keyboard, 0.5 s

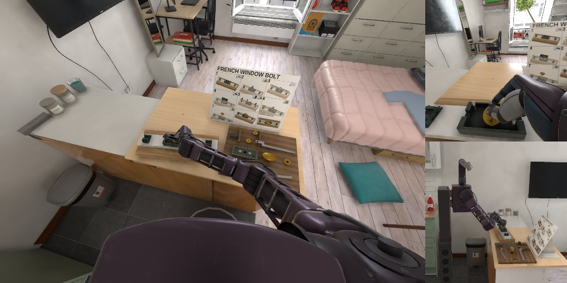R -174 566 378, -64 74 23, 34 1 94, 1, tips 13 27 104, 14 44 106, 5 38 55, -8 35 48, -18 35 44. Base. Head 5 59. Camera 685, 0 86 52, 100 0 0

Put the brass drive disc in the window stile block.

> a3 f6 q4 x1
